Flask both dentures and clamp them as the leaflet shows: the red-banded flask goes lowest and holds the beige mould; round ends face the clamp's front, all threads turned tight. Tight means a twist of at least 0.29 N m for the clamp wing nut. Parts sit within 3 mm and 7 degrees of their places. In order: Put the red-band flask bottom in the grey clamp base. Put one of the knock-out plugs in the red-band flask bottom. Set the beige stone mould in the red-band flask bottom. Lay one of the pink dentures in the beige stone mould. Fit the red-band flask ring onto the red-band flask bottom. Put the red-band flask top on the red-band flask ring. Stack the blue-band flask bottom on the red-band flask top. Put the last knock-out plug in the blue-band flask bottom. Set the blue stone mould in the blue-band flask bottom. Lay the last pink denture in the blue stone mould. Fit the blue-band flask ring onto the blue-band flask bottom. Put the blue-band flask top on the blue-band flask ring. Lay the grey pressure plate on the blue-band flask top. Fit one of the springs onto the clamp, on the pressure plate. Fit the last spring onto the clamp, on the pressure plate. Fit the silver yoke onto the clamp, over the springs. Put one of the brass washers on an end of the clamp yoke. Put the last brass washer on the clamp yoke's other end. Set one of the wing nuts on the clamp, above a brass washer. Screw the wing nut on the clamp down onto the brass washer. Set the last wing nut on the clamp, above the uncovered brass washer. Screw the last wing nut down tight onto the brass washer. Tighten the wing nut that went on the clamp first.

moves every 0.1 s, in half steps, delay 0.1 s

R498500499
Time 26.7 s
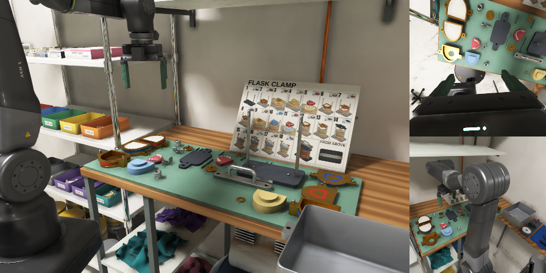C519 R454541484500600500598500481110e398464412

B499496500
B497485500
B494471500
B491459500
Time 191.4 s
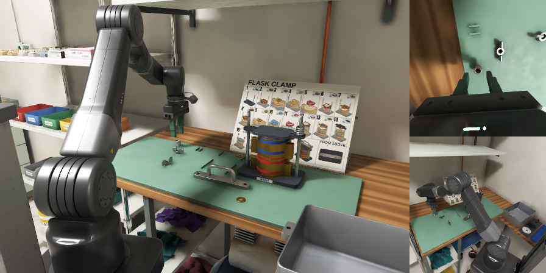C519 R471598536500600500450500413040e446496458

hold
hold
R499512497
R499526497500502500500
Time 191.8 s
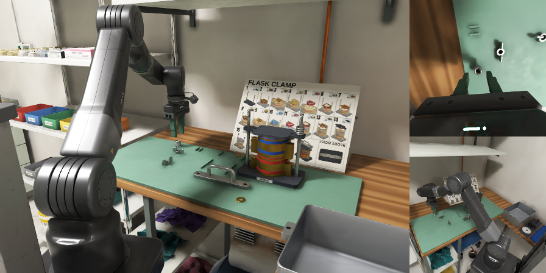C519 R471598536500600500450500413040e446496458

R499536497
R499538497
R499534497
R501522498
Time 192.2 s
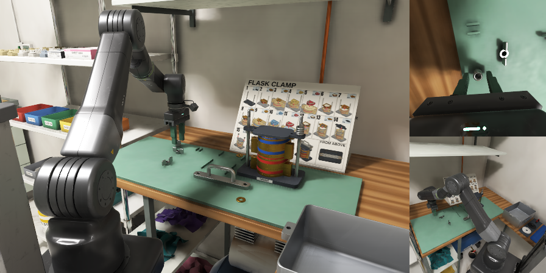C519 R471606536500600500449500414040e446498461

R501510498
hold
hold
R499498497500500500460
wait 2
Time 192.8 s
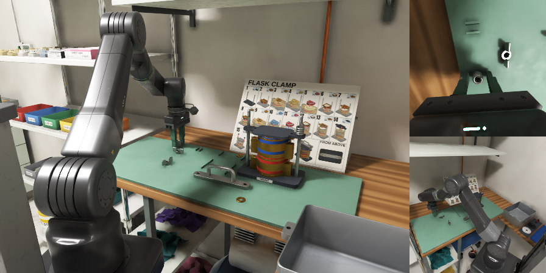C519 R471609536500600500449500414040e447500462

hold
hold
hold
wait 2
R501480498
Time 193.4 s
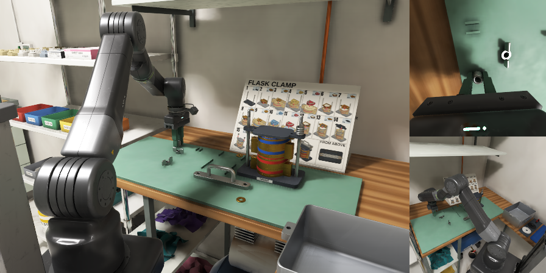C519 R471609536500600500449500414023e446500462

R504462495
R516450483
R530448469
R549438455
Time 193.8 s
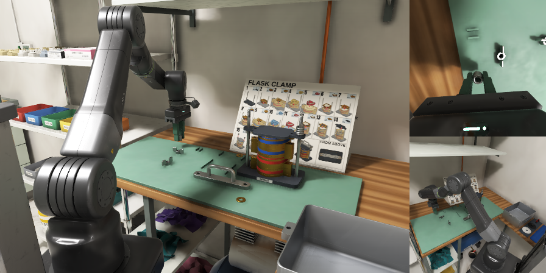C519 R474601534500600500449500414023e447496459

R560430443
R565428436
R566430434
R568432435
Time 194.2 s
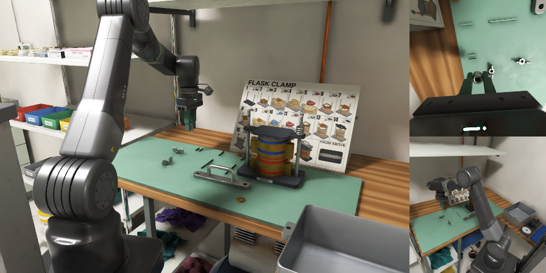C519 R487586522500600500449500414023e452487447

R569434433
R569436431
R570438429
R572440430
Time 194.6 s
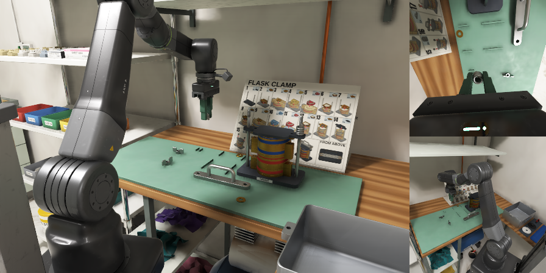C519 R502572507500600500449500414023e457480435

R572442430
R573446428
R573448428
R572452430
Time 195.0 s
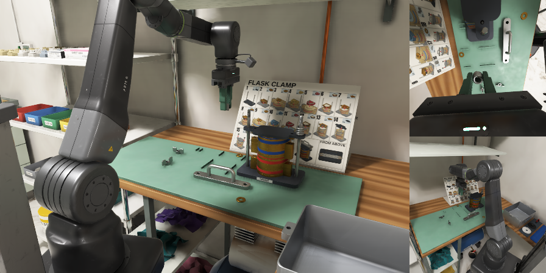C519 R519560492500600500449500414023e461475425

R567458432
R553468446
R536482461
R519504480
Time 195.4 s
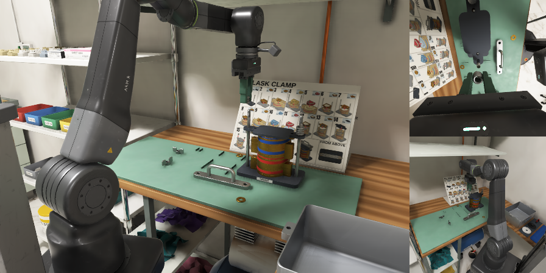C519 R532552479500600500449500414023e465474419

R505518493
R498514499
hold
hold
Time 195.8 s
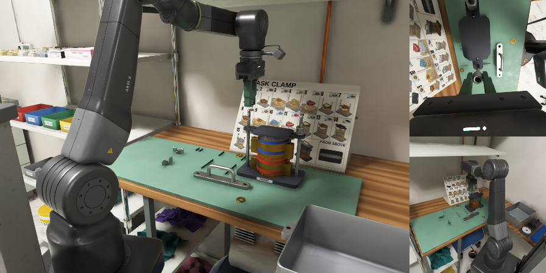C519 R534555478500600500449500414023e466474419

R496498498500498500500
hold
R496502498
R497506497
R497508497
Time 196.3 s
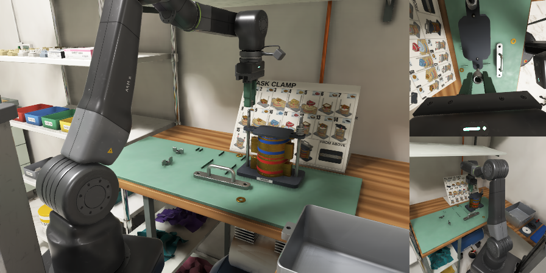C519 R534555478500600500450499413023e466474419

R498508499
R498508499
R496510498
R497508497
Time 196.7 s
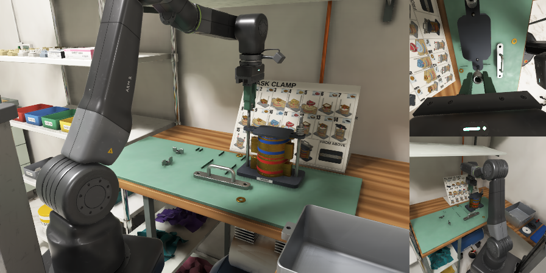C519 R534558478500600500450499413023e467475419

R497504497
hold
R498498499
R498498499
hold
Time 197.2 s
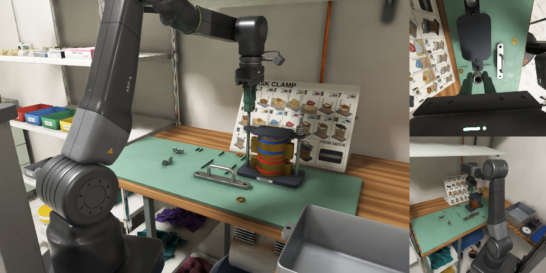C519 R534559478500600500450499413023e467475419

hold
R496498498
R494498498
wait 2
R498500499
R498512499
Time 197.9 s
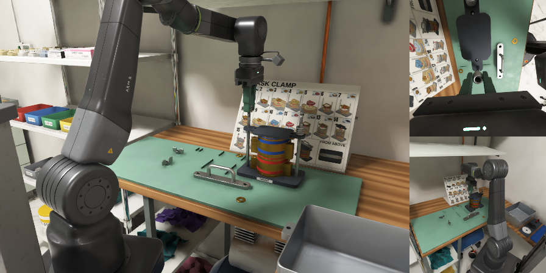C519 R534559478500600500450499413023e467475419

R496526498
R497536497
R497540497
R496534498
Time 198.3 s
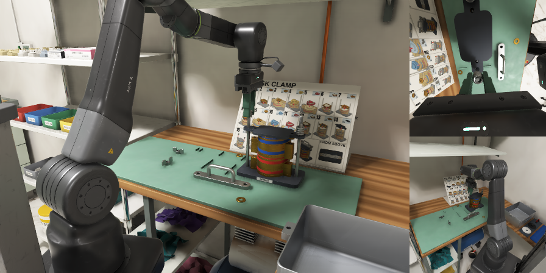C519 R534564478500600500450500413023e468475420

R496526498
R496518498
R498512499
hold
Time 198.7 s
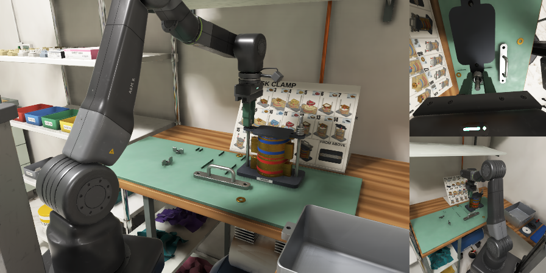C519 R534571478500600500450500413023e469476422

hold
R498498499
hold
hold
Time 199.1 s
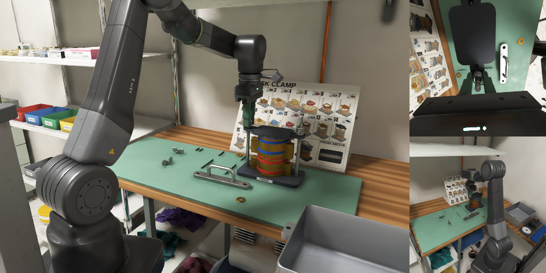C519 R534571478500600500450500413023e469477422

hold
R497498497500500500510
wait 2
R498498499
R498492499
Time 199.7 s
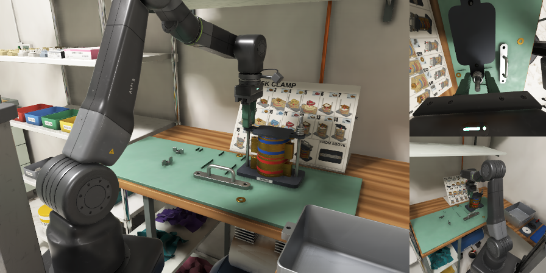C519 R534571478500600500450499413033e469477422

R496478498
R495458496
R493438495
R487430490501498498513
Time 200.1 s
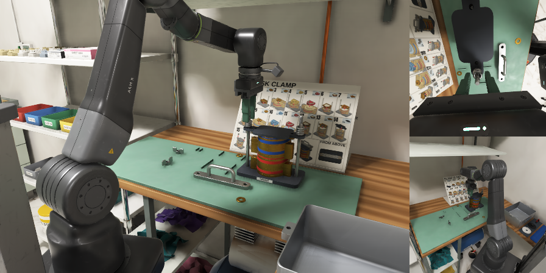C519 R534565478500600499450499413033e468476421

R472438480
R454460466500498500500
R441496454
R437532448500498500500
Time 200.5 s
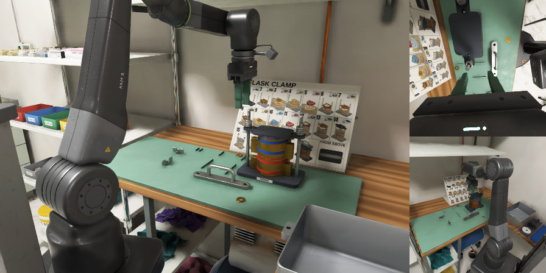C519 R527554472500600500451500413046e461471414

R441566450
R448588453
R457596458
R466598467
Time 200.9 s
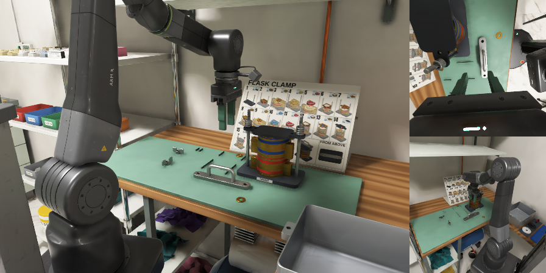C519 R515570462500600500452500412046e455468406

R478600480
R489590491
R495566496
R499538497
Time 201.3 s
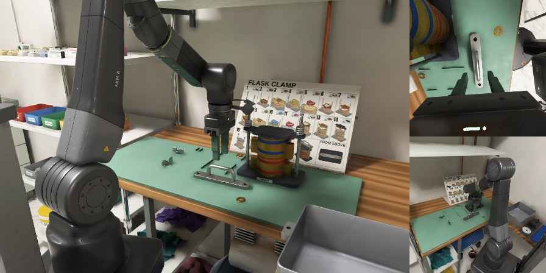C519 R511590458500600500452500412046e458470411

R498514499
R498502499
hold
hold
hold
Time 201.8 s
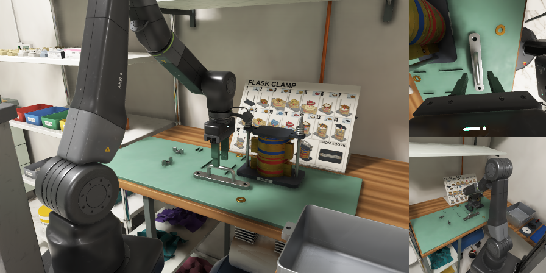C519 R511594458500600500452500412046e460471414

hold
hold
R500498500
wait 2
R498518499
R498540499
R500556500
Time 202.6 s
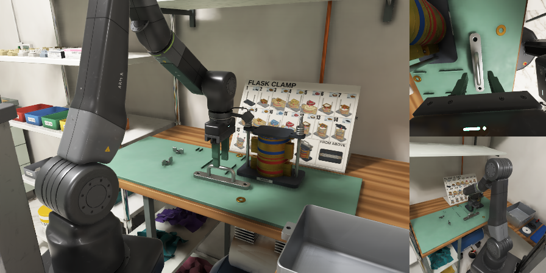C519 R511595458500600500452500412046e461472415

R499562497
R499550497
R498532499
R498516499
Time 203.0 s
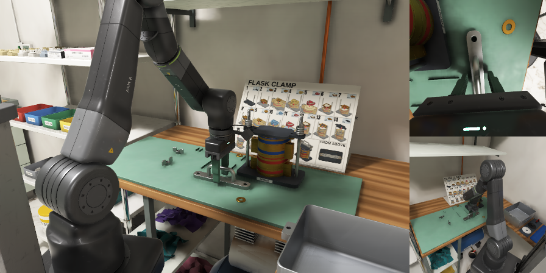C519 R511608458500600500452500412046e466476423

hold
hold
R499498497500500500460
R498498499500500500460
R498498499500500500460
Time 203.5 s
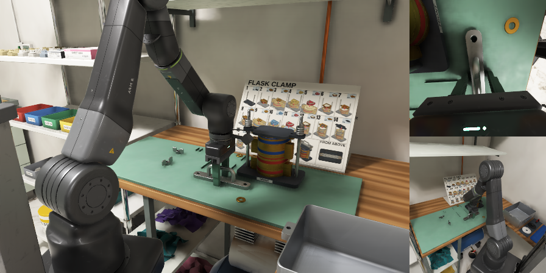C519 R511610458500600500452500412046e467477424

hold
hold
R498498499500500500470
hold
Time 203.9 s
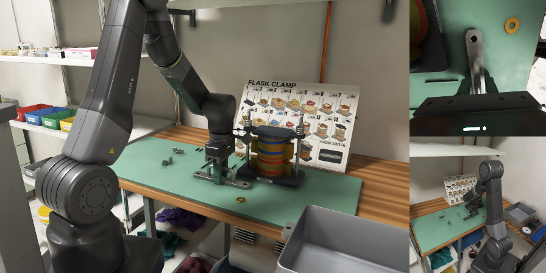C519 R511610458500600500452500412030e467477424

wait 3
R498478499
R500454500
R509424499
R520398499
R535386504
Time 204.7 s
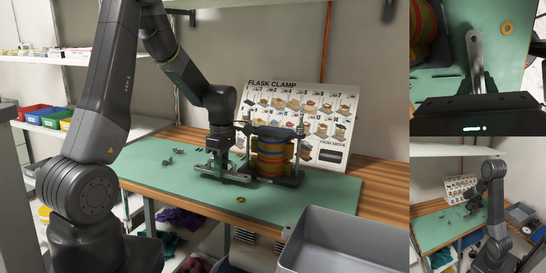C519 R512601458500600500452500412030e464474419

R549388507
R559390509
R565392511500502500500
R570398514
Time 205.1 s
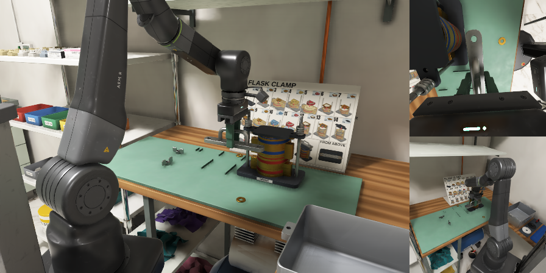C519 R522578460500600500452500412030e461470411

R576406516
R585418520501502498500
R585434524
R571458521
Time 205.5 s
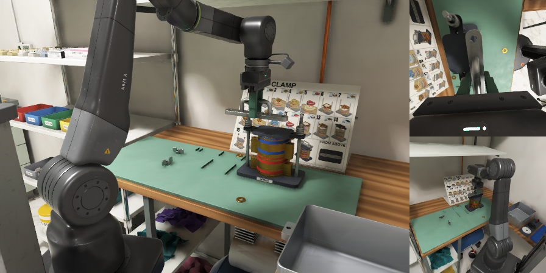C519 R539558464500600500451500413030e467472412

R551480517
R525502508501502498500
R506516500
R499512497
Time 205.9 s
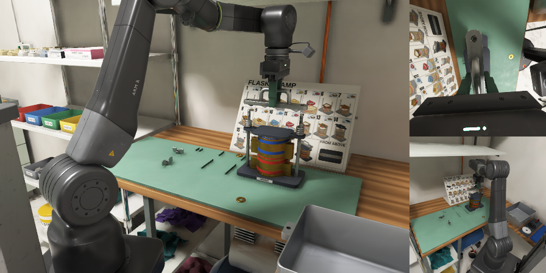C519 R551553468500600500450500413030e475477418

R496500498500500500500
hold
hold
hold
hold
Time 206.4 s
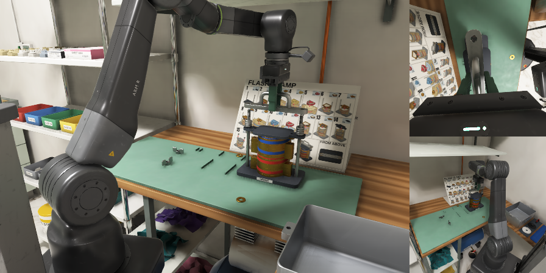C519 R551556468500600500450500414030e475477418

hold
hold
R497494497
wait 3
R496496498
R496502498
R498504499
R498506499
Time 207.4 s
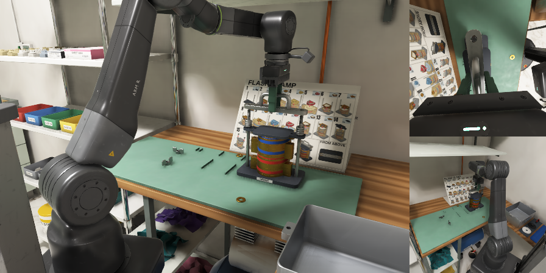C519 R551557468500600500450500414030e475477418

R497506497
R497506497
R496504498
hold
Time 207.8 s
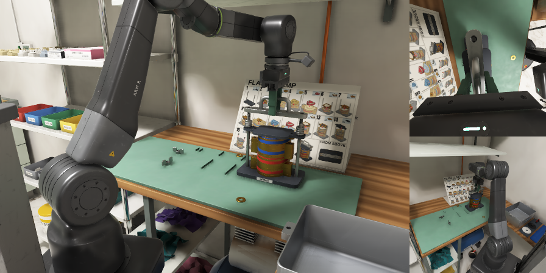C519 R551559468500600500450500414030e476478418

hold
hold
R499506497
R499520497
R496522498
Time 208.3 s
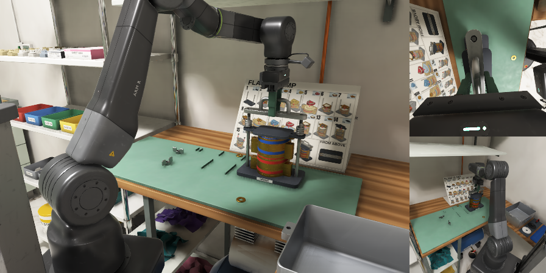C519 R551561468500600500450500414030e476478419

R496516498
R497510497
R497506497
hold
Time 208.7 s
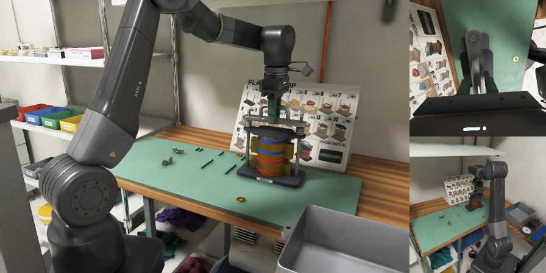C519 R551566468500600500450500414030e477478420

hold
R498494499
hold
hold
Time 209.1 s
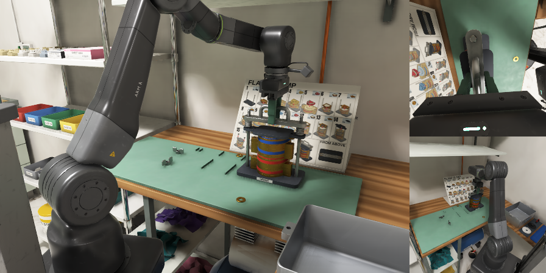C519 R551566468500600500450500414030e477479420

hold
R497498497500500500510
R497498497500500500509
hold
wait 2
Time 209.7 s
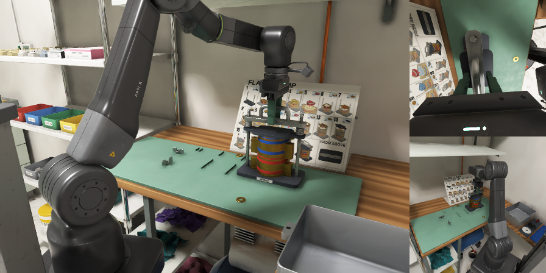C519 R551566468500600500450500414040e477478420

R496488498
R496472500
R490460504
R482454508
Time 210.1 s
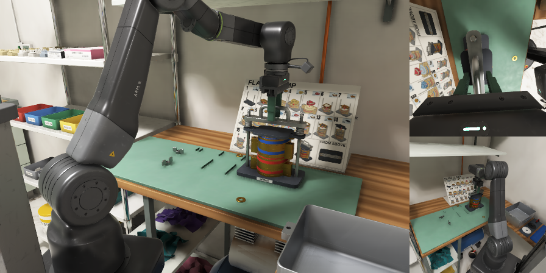C519 R551562468500600500450500414039e476478419

R462462519
R441474534
R425486551
R417490565
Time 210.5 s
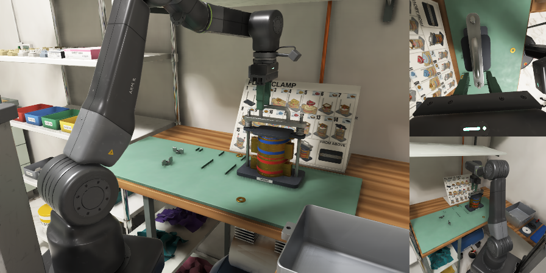C519 R542555474500600500450500414039e471476418

R426502580
R441514590
R468530593
R494542588
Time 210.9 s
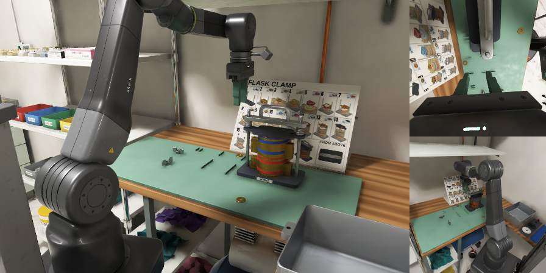C519 R527557492500600499450500414039e465476425

R512556570
R516568550
R512584529
R508600518
